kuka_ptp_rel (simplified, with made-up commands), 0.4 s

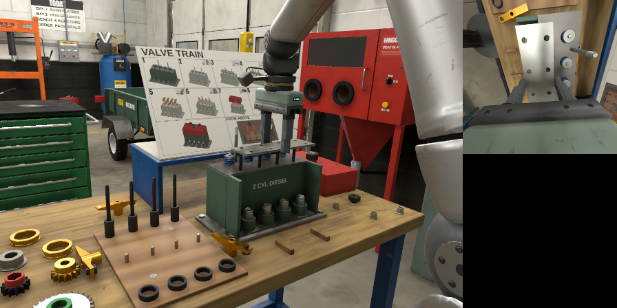R joints 7 20 -13 97 5 63 -111, 522 -147 191, 0 -1 -100, 100 1 0, 58. Torso joints 459. Base. Camera -55 367 366, 80 -54 -26, -55 -83 4

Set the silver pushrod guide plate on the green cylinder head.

PTP_REL {A1 0.14, A2 0.74, A3 0.18, A4 0.99, A5 0.18, A6 -1.73, A7 -0.12}
GRIP(47.6)
